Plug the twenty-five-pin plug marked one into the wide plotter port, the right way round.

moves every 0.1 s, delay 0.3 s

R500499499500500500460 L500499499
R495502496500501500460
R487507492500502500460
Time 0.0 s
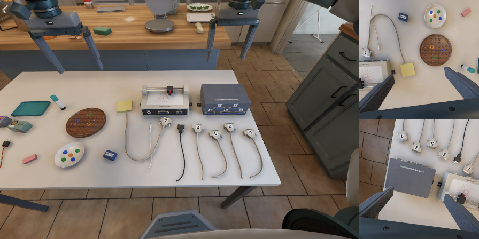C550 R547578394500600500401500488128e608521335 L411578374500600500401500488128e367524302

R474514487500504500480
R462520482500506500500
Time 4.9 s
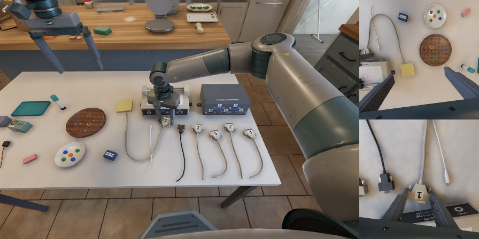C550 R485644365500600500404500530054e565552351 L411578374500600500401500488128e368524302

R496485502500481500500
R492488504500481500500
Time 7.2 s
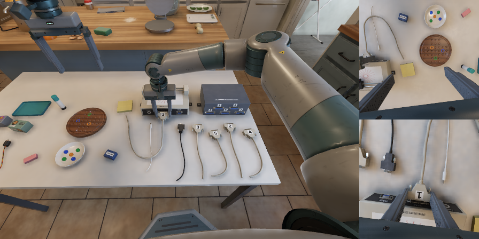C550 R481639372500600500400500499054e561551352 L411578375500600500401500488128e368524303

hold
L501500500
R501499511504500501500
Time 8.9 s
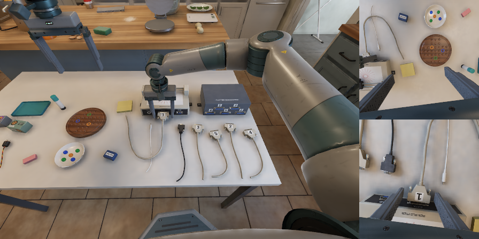C550 R481639370500600500400500498078e562550351 L411578374500600500401500488128e367524302

R501461494e503478499 L502498499
R501449489e505471498
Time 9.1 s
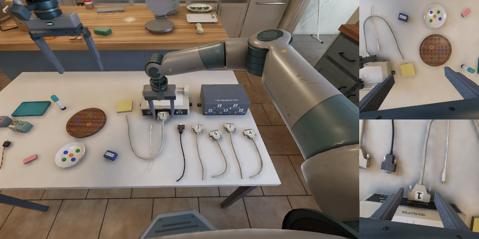C550 R481638370500600500400500498078e562549351 L411578374500600500401500488128e368524301

R501443481e506467497
R501445475e506468496
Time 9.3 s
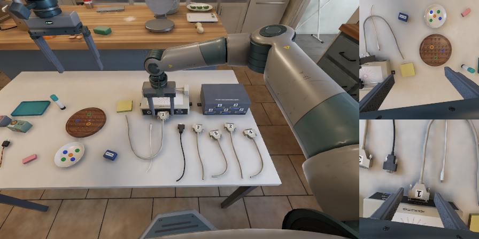C550 R482631370500600500400500499078e562544350 L411577374500600500401500488128e368523301

R501455474e505473496
R501466477
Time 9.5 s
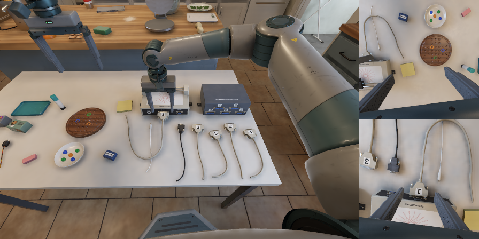C550 R481623367500600501400500499078e564539350 L411578374500600500401500488128e368523302

R502480484
hold
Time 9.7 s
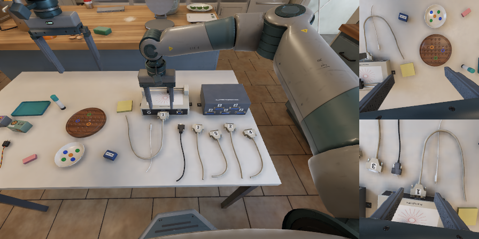C550 R481614363500600501400500499078e565533349 L411578374500600500401500488128e368523302

hold
L501499499
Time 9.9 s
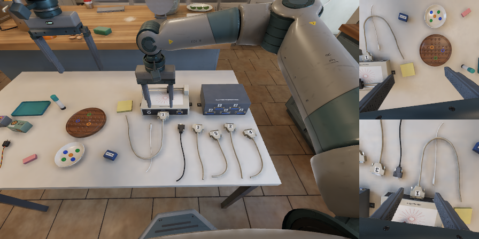C550 R482610360500600501400500499078e565531349 L411578374500600500401500488128e368523302

hold
hold
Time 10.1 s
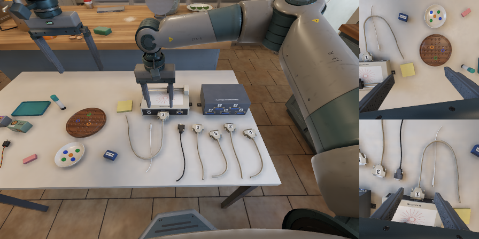C550 R482609359500600500400500499078e565530349 L411578374500600500401500488128e368523302

hold
hold
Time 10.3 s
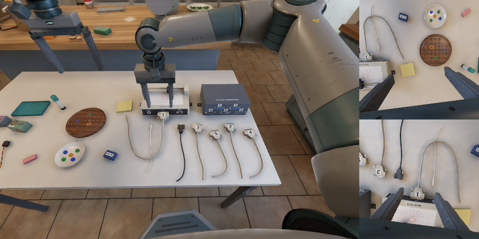C550 R482609359500600500400500499078e565530349 L411578374500600500401500488128e368523301

hold
hold
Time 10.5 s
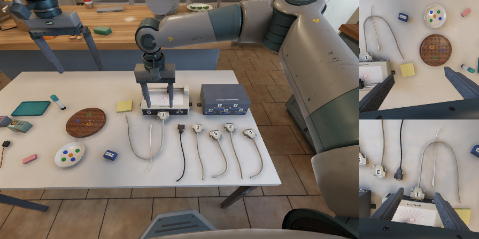C550 R482609359500600500400500499078e565530349 L411578374500600500401500488128e368523302

hold
hold
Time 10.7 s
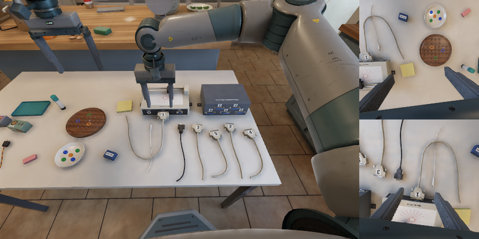C550 R482609359500600500400500499078e565530349 L411578374500600500401500488128e368523302

hold
